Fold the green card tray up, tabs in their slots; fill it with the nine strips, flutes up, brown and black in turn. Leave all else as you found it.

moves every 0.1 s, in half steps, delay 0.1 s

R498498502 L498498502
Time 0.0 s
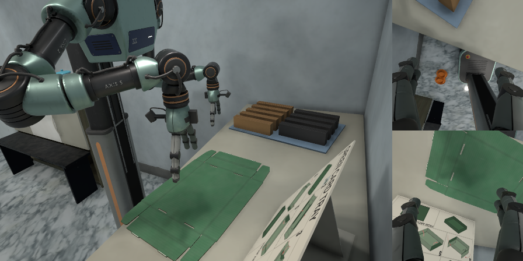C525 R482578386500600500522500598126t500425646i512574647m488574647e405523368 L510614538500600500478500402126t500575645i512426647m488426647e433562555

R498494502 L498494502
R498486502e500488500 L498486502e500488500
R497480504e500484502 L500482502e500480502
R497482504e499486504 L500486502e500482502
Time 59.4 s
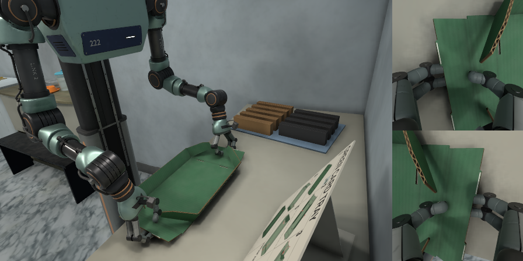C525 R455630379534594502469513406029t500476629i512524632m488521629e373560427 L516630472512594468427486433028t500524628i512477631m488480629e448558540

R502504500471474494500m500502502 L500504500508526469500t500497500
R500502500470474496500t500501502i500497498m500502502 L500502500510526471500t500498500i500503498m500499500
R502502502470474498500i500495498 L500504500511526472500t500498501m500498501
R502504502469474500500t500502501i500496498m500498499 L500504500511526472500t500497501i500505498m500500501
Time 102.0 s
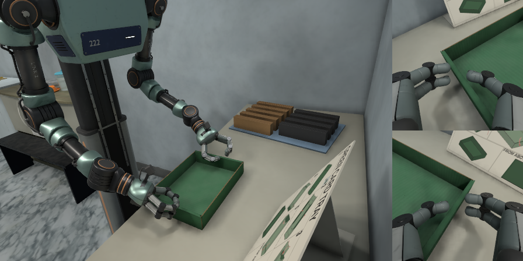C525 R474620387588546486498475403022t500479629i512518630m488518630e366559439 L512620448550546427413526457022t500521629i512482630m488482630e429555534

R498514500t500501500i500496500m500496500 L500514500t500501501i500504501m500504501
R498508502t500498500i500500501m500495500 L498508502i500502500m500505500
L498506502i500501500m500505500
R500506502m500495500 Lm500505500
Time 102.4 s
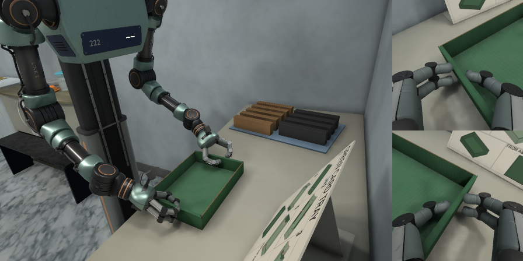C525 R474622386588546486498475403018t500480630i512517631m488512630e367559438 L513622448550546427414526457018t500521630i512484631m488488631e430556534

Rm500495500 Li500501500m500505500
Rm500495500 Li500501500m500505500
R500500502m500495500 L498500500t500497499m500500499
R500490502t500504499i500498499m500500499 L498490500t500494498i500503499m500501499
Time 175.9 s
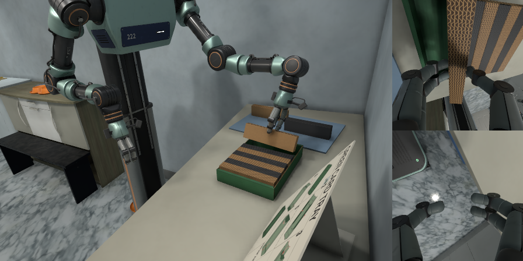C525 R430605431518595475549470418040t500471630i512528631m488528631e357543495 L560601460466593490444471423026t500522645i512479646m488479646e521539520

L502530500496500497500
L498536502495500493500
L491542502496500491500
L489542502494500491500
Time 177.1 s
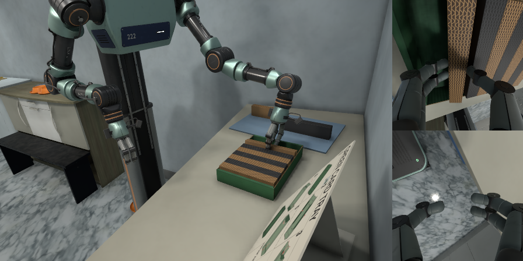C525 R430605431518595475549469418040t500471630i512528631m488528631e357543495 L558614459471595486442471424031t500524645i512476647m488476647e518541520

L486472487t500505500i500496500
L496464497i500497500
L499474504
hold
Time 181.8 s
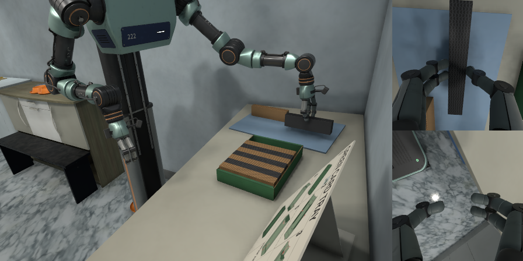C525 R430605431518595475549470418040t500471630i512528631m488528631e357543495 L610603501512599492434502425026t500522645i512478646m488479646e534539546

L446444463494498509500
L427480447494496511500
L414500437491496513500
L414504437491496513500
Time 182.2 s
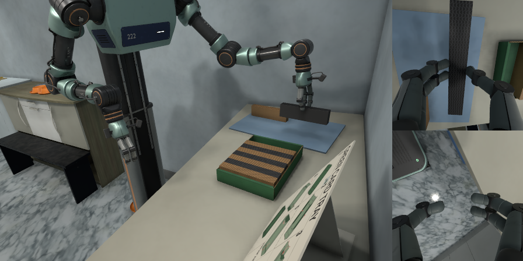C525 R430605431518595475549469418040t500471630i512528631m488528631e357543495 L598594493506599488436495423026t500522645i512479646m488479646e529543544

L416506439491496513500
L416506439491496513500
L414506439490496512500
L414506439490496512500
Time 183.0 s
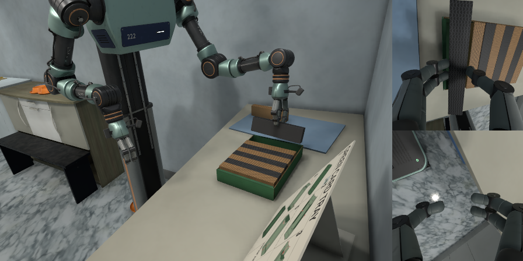C525 R429605431518595475549470418040t500471630i512528631m488528631e357543495 L564597467490597476443475422026t500522645i512479646m488479646e511551533

hold
hold
hold
hold
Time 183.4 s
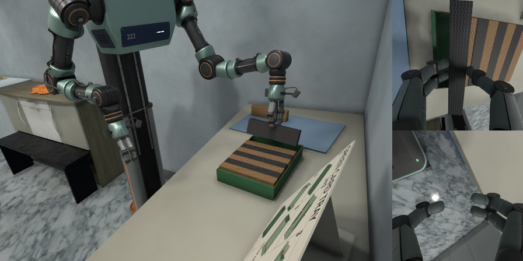C525 R430605431518595475549469418040t500471630i512528631m488528631e357543495 L563597466490596475444474422026t500522645i512479646m488479646e511551533

L500514500
L502528500500500498500
L504532501
L502528500
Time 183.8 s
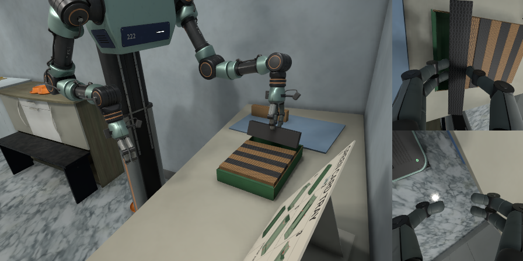C525 R430605431518595475549469418040t500471630i512528631m488528631e357543495 L564601466490597476444475421026t500522645i512479646m488479646e511551533

L500530500496500497500
L498534500495500495500
L494538501494500491500
L489540502494500491500
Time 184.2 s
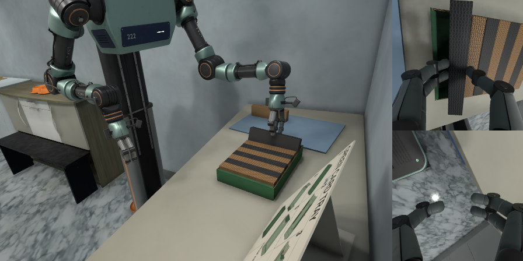C525 R430605431518595475549469418040t500471630i512528631m488528631e357543495 L564608466493596474443474422026t500522645i512479646m488479646e508552535

L492534500
L494524499t500494499i500505499m500505499
L496508497t500498500i500502500m500502500
L494498497t500501500i500499500m500499500
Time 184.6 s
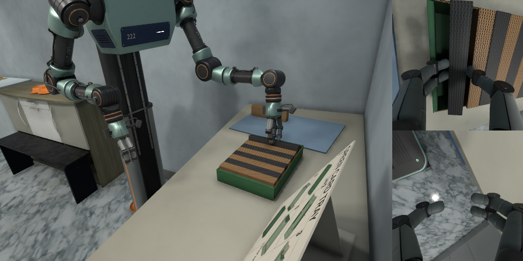C525 R430605431518595475549469418040t500471630i512528631m488528631e357543495 L563615466496596471442474423026t500522645i512479646m488479646e506553535

L496490497t500502500i500498500m500498500
L494488497t500503500i500497500m500497500
L490488490t500504500i500496500m500496500
L485486483t500506500i500494500m500494500
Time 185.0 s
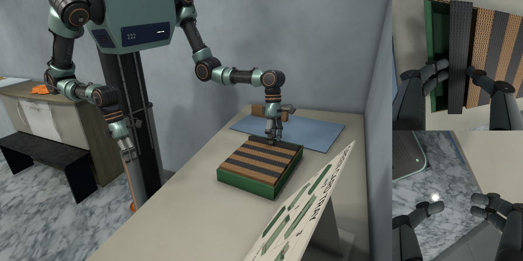C525 R430605431518595475549469418040t500471630i512528631m488528631e357543495 L562613465496596471442474423032t500525645i512476647m488476647e506553535

L490476488
L496466497
L499474504
Lt500501500
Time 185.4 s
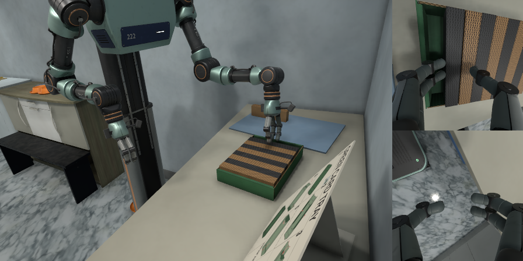C525 R429605431518595475549470418040t500471630i512528631m488528631e357543495 L560608462496596471442474423042t500530645i512471647m488471647e505553533

hold
hold
L505476525502502498500
L512456553504502499500
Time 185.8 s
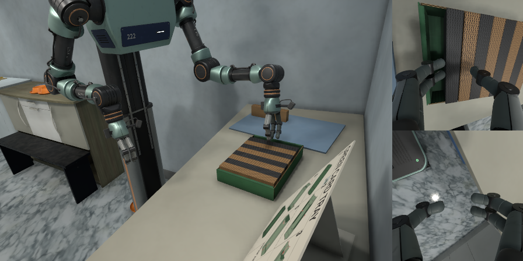C525 R430605431518595475549469418040t500471630i512528631m488528631e357543495 L560608463496596472442474423043t500531645i512471647m488471647e505554535

L520466579507502497500
L522488598509502498500
L524500608510504500500
L525500606510504500500
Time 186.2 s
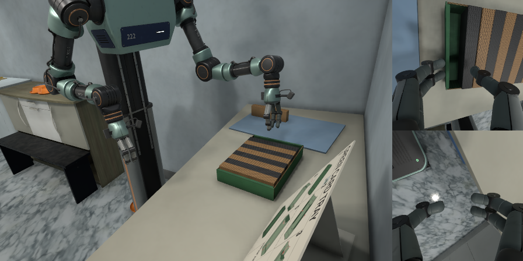C525 R429605431518595475549469418040t500471630i512528631m488528631e357543495 L565602480497597477440480422043t500531645i512471647m488471647e508555549

L525500604511502498500
L525500606511502498500t500499500i500501500m500501500
L525500606511502498500
L523500604511504498500
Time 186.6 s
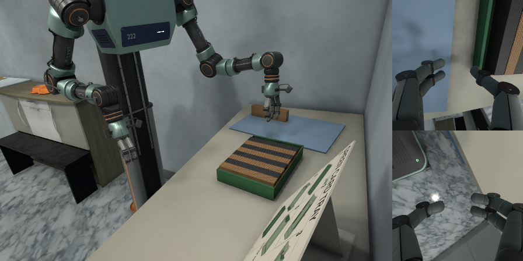C525 R430605431518595475549470418040t500471630i512528631m488528631e357543495 L570603500498599483439485422043t500530645i512471647m488471647e512554562

L523500606511504498500
L525500606511502498500
L525500606511502498500
L525500604511502498500
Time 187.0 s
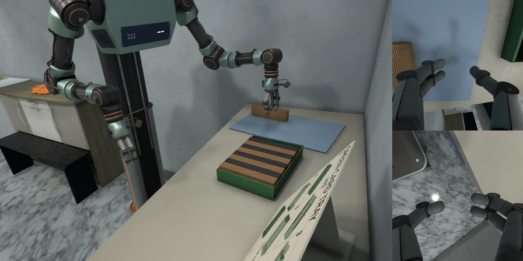C525 R430605431518595475549469418040t500471630i512528631m488528631e357543495 L576603524499600491437493423041t500530645i512471647m488471647e518545585

L523500604511504498500
L521502602511504498500
L521516594509502498500
L518526579507502497500
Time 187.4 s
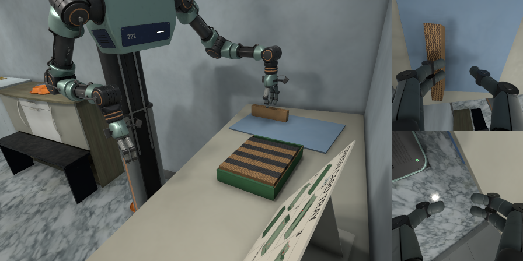C525 R430605431518595475549469418040t500471630i512528631m488528631e357543495 L581604546500600499435499424041t500530645i512471647m488471647e522533600

L509522547
hold
hold
L496498497502500500500
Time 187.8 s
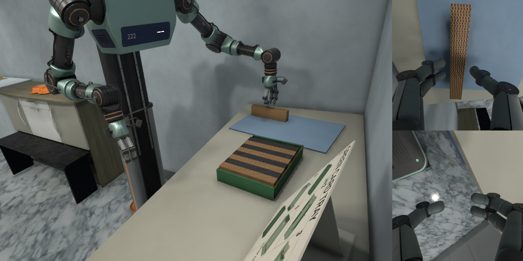C525 R430604432518595475549469418040t500471630i512528631m488528631e357543495 L583608555501600501434501425041t500530645i512471647m488471647e522531602

hold
L498498500
L500500500
L500510502
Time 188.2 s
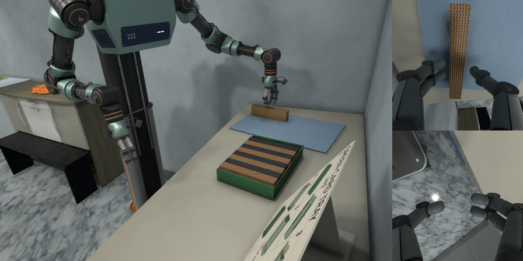C525 R430605431518595475549469418040t500471630i512528631m488528631e357543495 L583608554501600502434502425041t500530645i512471647m488471647e522532602

L498522502
L498526502
L498522500t500496500i500504500m500504500
L498514500t500495500i500505500m500505500
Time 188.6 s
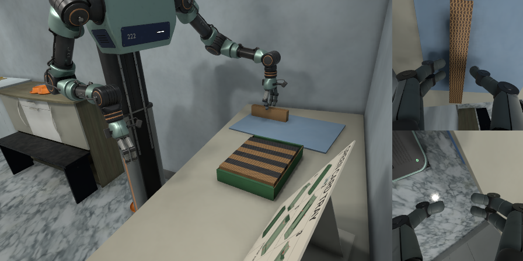C525 R430605432518595475549469418040t500471630i512528631m488528631e357543495 L583612555501600501434502425041t500530645i512471647m488471647e521534600

L498506500t500495500i500505500m500505500
Lt500495500i500505500m500505500
L498498500t500499500i500501500m500501500
Lt500495499i500504499m500504499
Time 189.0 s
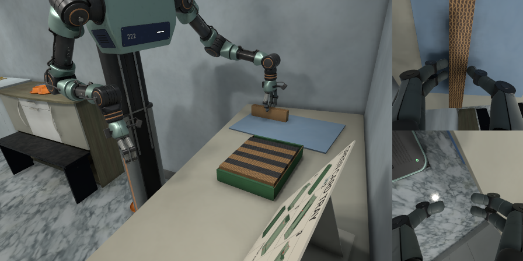C525 R430605431518595475549469418040t500471630i512528631m488528631e357543495 L583614555501600502434502425029t500524645i512477647m488477647e520536599

L498490500t500492497i500506498m500506498
L498452500t500491497i500507498m500507498
L498412498m500507498
L494398480t500493498
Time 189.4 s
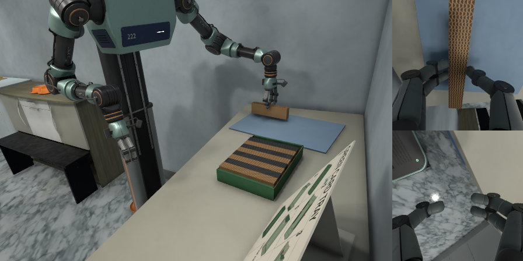C525 R430605431518595475549469418040t500471630i512528631m488528631e357543495 L583605555501600502434502425026t500522645i512479646m488478646e523529603

L489412459
L483446428500498502500
L480480403499498504500
L476502390501498504500
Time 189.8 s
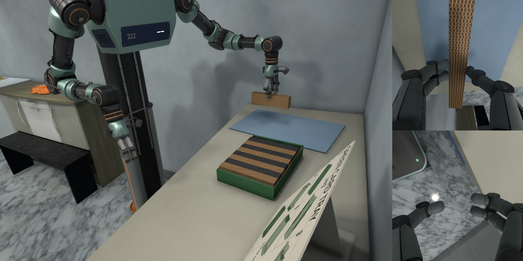C525 R430604432518595475549469418040t500471630i512528631m488528631e357543495 L580593541500600501435501424026t500522645i512479646m488479646e525534597

L477504386502498502500
L475502385502496502500
L476502390
L476504392502498502500
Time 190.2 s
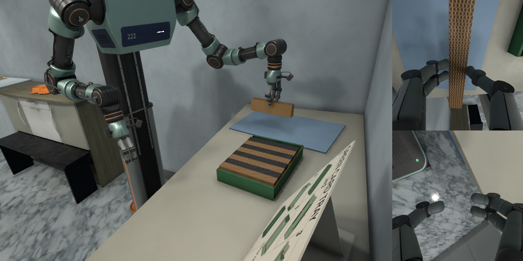C525 R430605431518595475549469418040t500471630i512528631m488528631e357543495 L576594521498600502436500423026t500522645i512479646m488479646e521547576

L476504390500498502500
L476504392500496502500
L476504392500496502500
L476504392502498502500
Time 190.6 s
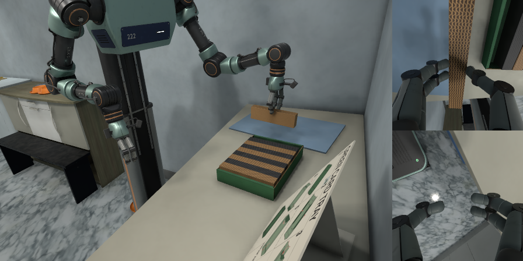C525 R430605431518595475549469418040t500471630i512528631m488528631e357543495 L571596494495600502438499421026t500522645i512479646m488479646e515552544

L477502394502498502500
L476502390500498502500
L479504398500498502500
L486502436
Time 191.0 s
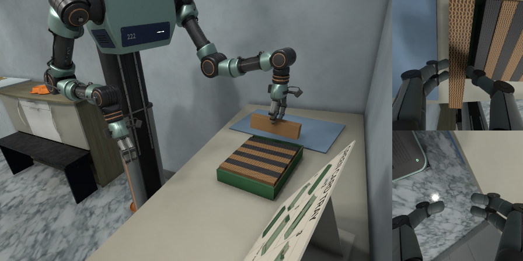C525 R430605431518595475549469418040t500471630i512528631m488528631e357543495 L566597472493600504439499421026t500522645i512479646m488479646e513546524

L494498478
hold
hold
hold
